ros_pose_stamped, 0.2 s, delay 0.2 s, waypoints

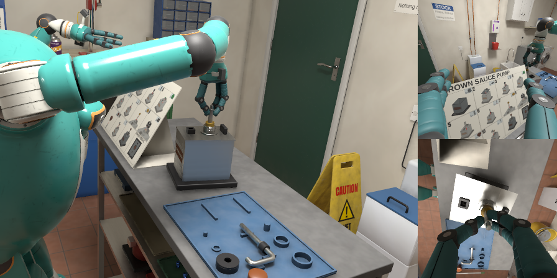R 513 16 225, 4 1 -100, 97 25 4, 5, tips 0 -13 145, 12 7 146, -12 10 147. L 302 429 350, 90 -39 -17, -40 -92 -1, 126, tips 0 75 145, 12 -74 147, -12 -74 147. Base. Camera 36 -1004 559, 40 85 -35, 92 -39 10
right_pose: {position: {x: 0.5129, y: 0.0158, z: 0.2254}, orientation: {x: 0.614, y: 0.789, z: 0.017, w: 0.012}}
right_gripper: {position: 0.0046}
right_thumb: {thumb_x: 0.0000, thumb_y: -0.0134, thumb_z: 0.1451}
right_index: {index_x: 0.0115, index_y: 0.0067, index_z: 0.1464}
right_middle: {middle_x: -0.0115, middle_y: 0.0098, middle_z: 0.1467}
left_pose: {position: {x: 0.3018, y: 0.4289, z: 0.3499}, orientation: {x: 0.749, y: -0.161, z: 0.631, w: 0.127}}
left_gripper: {position: 0.1261}
left_thumb: {thumb_x: 0.0000, thumb_y: 0.0751, thumb_z: 0.1455}
left_index: {index_x: 0.0115, index_y: -0.0741, index_z: 0.1465}
left_middle: {middle_x: -0.0115, middle_y: -0.0741, middle_z: 0.1465}
base: {forward: 0.0000, left: 0.0000, turn_left: 0.000}

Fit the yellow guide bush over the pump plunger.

right_pose: {position: {x: 0.5101, y: 0.0167, z: 0.2250}, orientation: {x: 0.618, y: 0.786, z: 0.012, w: 0.012}}
right_gripper: {position: 0.0000}
right_thumb: {thumb_x: 0.0000, thumb_y: -0.0074, thumb_z: 0.1431}
right_index: {index_x: 0.0115, index_y: 0.0027, index_z: 0.1444}
right_middle: {middle_x: -0.0115, middle_y: 0.0038, middle_z: 0.1447}
left_pose: {position: {x: 0.3017, y: 0.4287, z: 0.3502}, orientation: {x: 0.748, y: -0.159, z: 0.631, w: 0.127}}
base: {forward: 0.0001, left: 0.0001, turn_left: 0.000}
